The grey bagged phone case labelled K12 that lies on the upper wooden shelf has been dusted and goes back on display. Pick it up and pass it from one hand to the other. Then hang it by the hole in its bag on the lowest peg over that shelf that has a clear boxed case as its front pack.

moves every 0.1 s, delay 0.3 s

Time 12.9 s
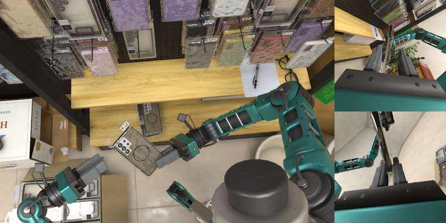C573 R491734282416485448459579545016e581683314 L456712281579511560547426452038e452701186

L519503515
L517503512
L512502508
L506500504
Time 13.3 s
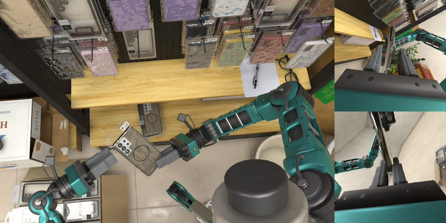C573 R491734282416485448459579545016e581683314 L462713287579510560546426451038e455702190

L502500502
hold
hold
L500499500500500500469
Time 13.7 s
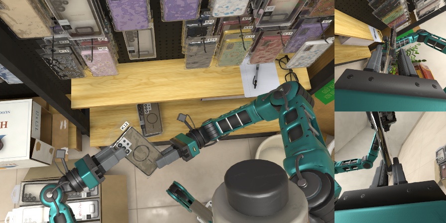C573 R491734282416485448459579545016e581683314 L468714290579510560546426452038e457702192

hold
hold
hold
hold
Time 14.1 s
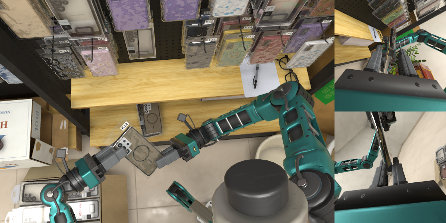C573 R491734282416485448459579545016e581683314 L468714291579510560546426452038e457702192

hold
hold
hold
hold
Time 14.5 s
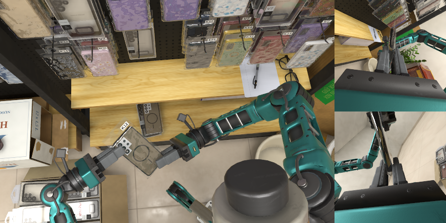C573 R491734282416485448458579545016e581683314 L468714291579510560546426452012e457702192

hold
R500500500500500500530
hold
hold
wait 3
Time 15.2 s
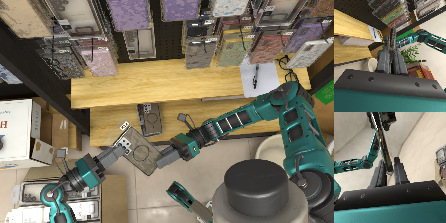C573 R491734282416485448458579545025e581683314 L468714291579510560546426452012e457702192

R502500501
R506501504
R514501508e502492504
R523501513500501500500e507489505
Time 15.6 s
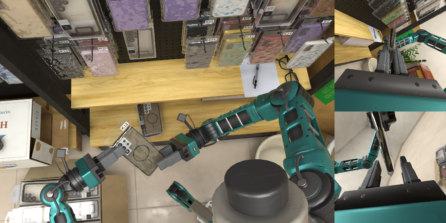C573 R491734282416485448458579545046e581683314 L468714291579510560546426452012e457702192

R529496517501502499540 L501499502
R535489518502504499540 L502497505500500501500
R536479518503506499540 L503493512502499504500
R533470516505508498540 L506488520504498506500
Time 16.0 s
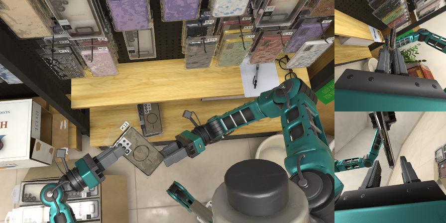C573 R497734285416486448459579545046e583680315 L468714291579510560546426452012e457702192

R530463517506510497500 L509481528505497509500
R527460520506511497500 L512475535507496512500
R524459523507512497500 L513472538508496513500e505490523
R522458526507513497500 L514470538508495514500e506488524
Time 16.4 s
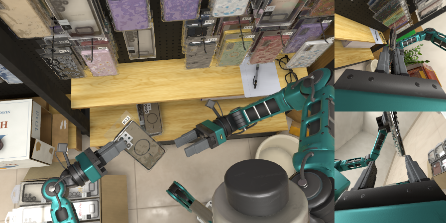C573 R512726293411491456466578553072e598667317 L469711296578512562551430450012e457701195

R519459528507513497500 L513470536508495514500
R517459531508514497500 L513473534508496513500
R515458532508514497500 L511481532506496510500
R514457532508515497500 L510491530504497507500
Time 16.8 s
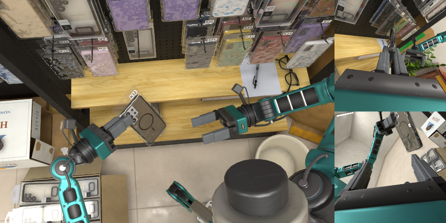C573 R524705304403500475483572567094e618641310 L476697314569521569568450447012e459694208

R512460530507514497500e518469469 L507500528503498504500
R510464526507512497500e515476470 L505508524
R508472520506510498500 L504510518500500501500
R505481513504507499500 L502507512
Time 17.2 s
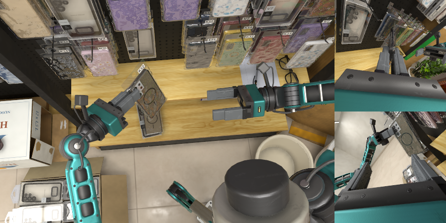C573 R530689317400507495500564576094e625627300 L480691327563524573576464446012e461689215

R503489508502504499500 L501504506
L500502502
hold
L500500500
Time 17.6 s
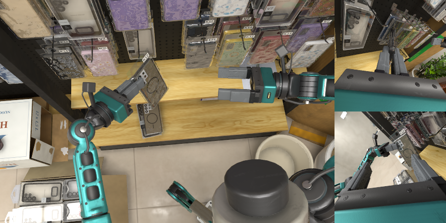C573 R533676326401510511515557581094e630618290 L482694335563525574577466446012e465683223

hold
hold
Le491497497
L501500500e484493496
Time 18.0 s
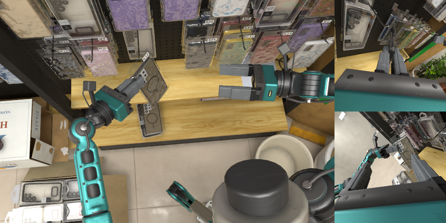C573 R534675327401511512516557581094e630618289 L482694336563525574577466446012e465682223

Le484492497
Le486491498
Le487490498
Le488489499
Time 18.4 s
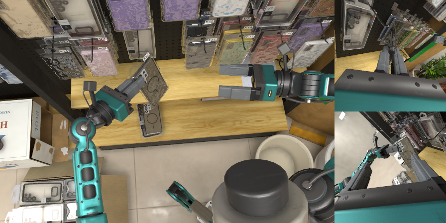C573 R534675327401511512516557581094e630618289 L482694336563525574577466446012e461681223

Le488488499
Le489488500
Le491488500
Le492487501
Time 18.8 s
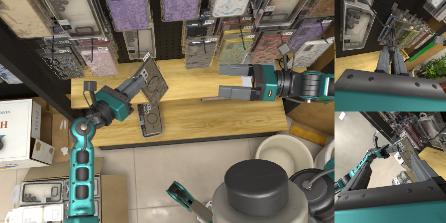C573 R534675326401511512516557581094e630618289 L482694336562525574577466446012e456677222

L500501501
L500502503
L500504505
L499505508
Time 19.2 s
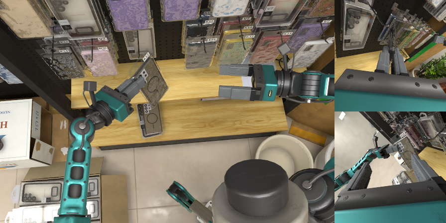C573 R534675326401511512516557581094e630618289 L482694336562525574577466446012e451671222

L499506509
L499505508501499502500
L498504507501499506500
L496504507502500510500
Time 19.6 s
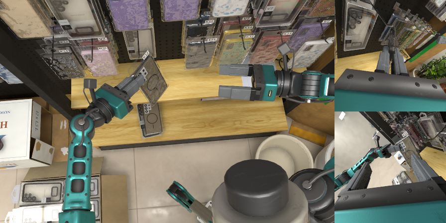C573 R534675327401511512516557581094e630618289 L482696338563525574577466446012e455670225

L495503507503500512500
L494503506503500513500
L495503507504499512500
L496503509506497510500
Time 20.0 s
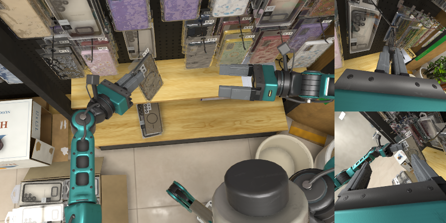C573 R534675327401511512516557581094e630618289 L480698342559529575580476446012e460668229

L497504509508495506500
L499505509509494503500
L501505508508495501500
L501504505
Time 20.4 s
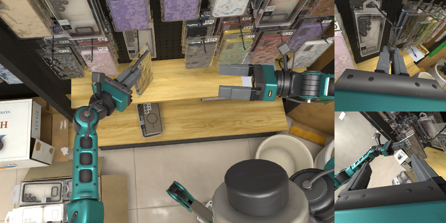C573 R534675327401511512516557581094e630618289 L478700345552533579585494447012e461666230

L500503501501499500500
L499503500
hold
hold
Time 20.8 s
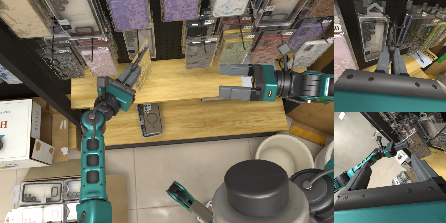C573 R534675326401511512516557581094e630618289 L479701348547525585588500452012e465670230

L500500500500500500500
hold
hold
hold
L500500500500500500520
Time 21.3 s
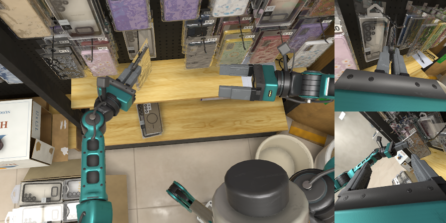C573 R534675326401511512516557581094e630618289 L479701348546525585588500452012e465670230

hold
hold
hold
hold
hold
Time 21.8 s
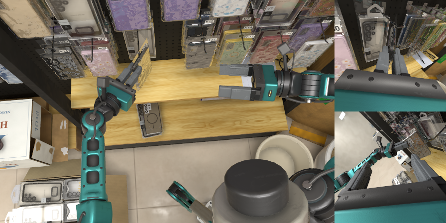C573 R534675327401511512516557581094e630618289 L478701348546525585588500452023e465670230

hold
L499501500499500500500
L498502500
L495502501499498500500
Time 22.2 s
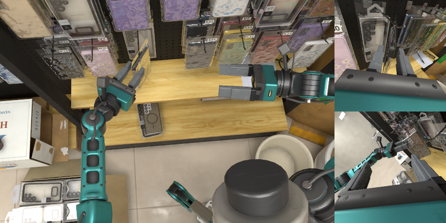C573 R534675327401511512516557581094e630618289 L479701348546525585588500452032e465670230

L492501503500496500500
L489500505500495500500
L486500507500493500500
L487499509500491500500
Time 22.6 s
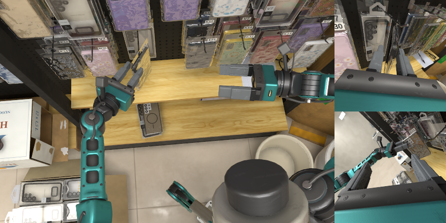C573 R534675327401511512516557581094e630618289 L477702348545526586589500454032e465670231

L488500510500490500500
L489499507500490501500
L491496500500492500500
L491494488500495500500
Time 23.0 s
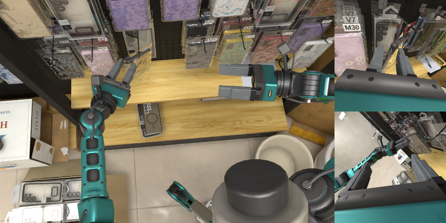C573 R534675327401511512516557581094e630618289 L471702351535526590593500464032e466669232

L492492477499498500540
L494491470497499501540
L495491467493500502540
L494491465488501502540
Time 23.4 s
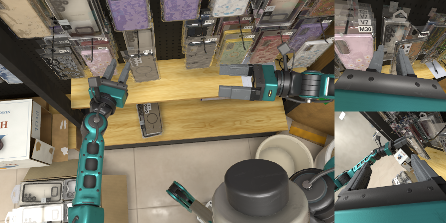C573 R534675327401511512516557581094e630618289 L467700349525527593597500474032e459671227

L491491465485501503540
L491492470486500503535
L493494479489500503500
L497496489493500502500
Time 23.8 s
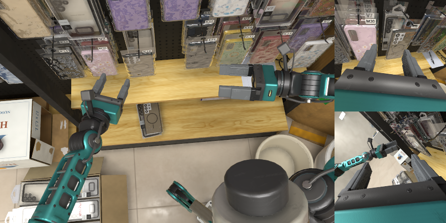C573 R534675327401511512516557581094e630618289 L464696334523539589597500474063e439650219

L500498496
hold
hold
hold
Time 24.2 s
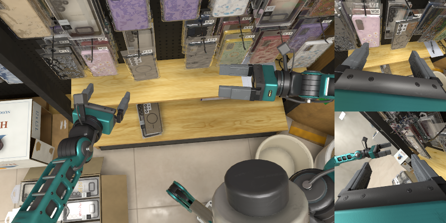C573 R534675326401511512516557581094e630618289 L461694326521551583597500475094e438630217

hold
hold
L501499501
hold
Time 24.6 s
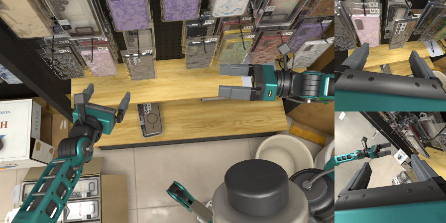C573 R534675326401511512516557581094e630618289 L461694326522552583597500475094e438629217

hold
hold
hold
hold
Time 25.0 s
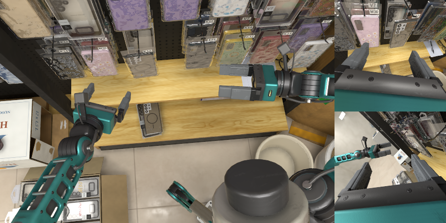C573 R534675327401511512516557581094e630618289 L462693326522552583597500475094e438629217

hold
hold
hold
hold
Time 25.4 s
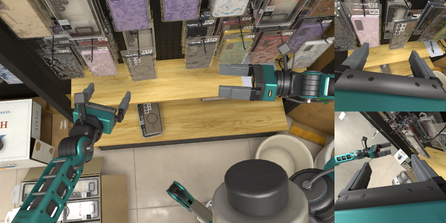C573 R534675327401511512516557581094e630618289 L462693326522552583597500475094e438629217

hold
hold
hold
hold
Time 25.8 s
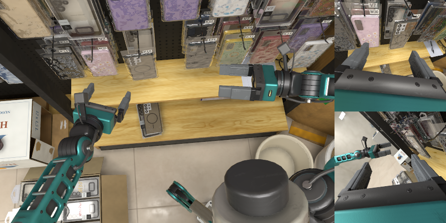C573 R534675327401511512516557581094e630618289 L462693326522552583597500475094e438629217

hold
hold
hold
hold
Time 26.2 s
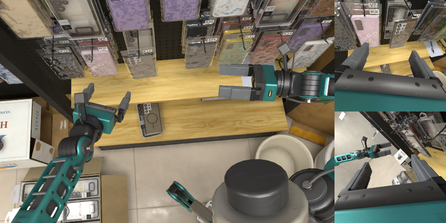C573 R534675327401511512516557581094e630618289 L462693326522552583597500475094e438629217

hold
hold
hold
hold
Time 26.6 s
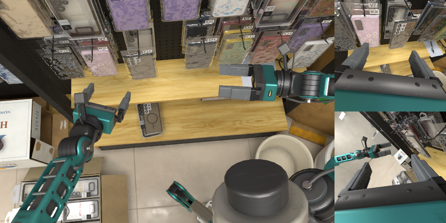C573 R534675327401511512516557581094e630618289 L462693326522552583597500475094e438629217

hold
hold
hold
hold
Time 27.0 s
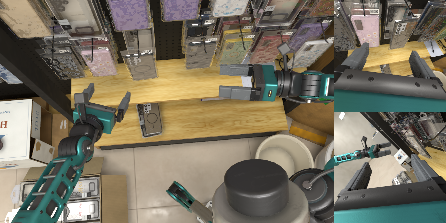C573 R534675327401511512516557581094e630618289 L462693326522552583597500475094e438629217

hold
hold
hold
hold
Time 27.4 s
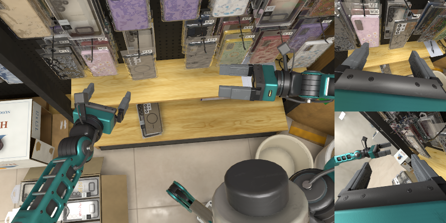C573 R534675327401511512516557581094e630618289 L462693326522552583597500475094e438629217

hold
hold
hold
hold
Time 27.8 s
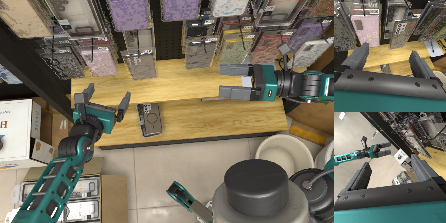C573 R534675327401511512516557581094e630618289 L462693326522552583597500475094e438629217

hold
hold
hold
hold
